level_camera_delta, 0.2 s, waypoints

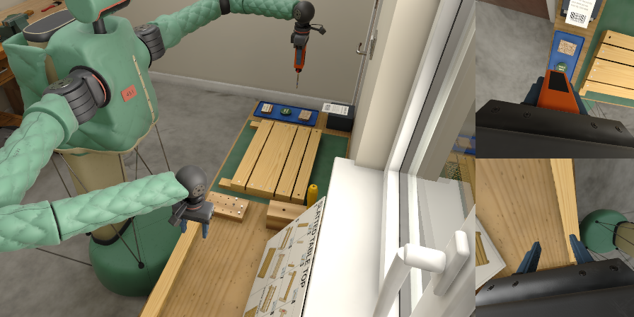R -131 895 736, -3 100 1, -96 -4 27, 57. L 278 738 1583, 2 100 -1, -32 0 -95, 42. Base. Camera 1009, 0 64 77, 100 0 0

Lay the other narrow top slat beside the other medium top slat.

R463503461499500498500 L500498500500500500490 B500500500
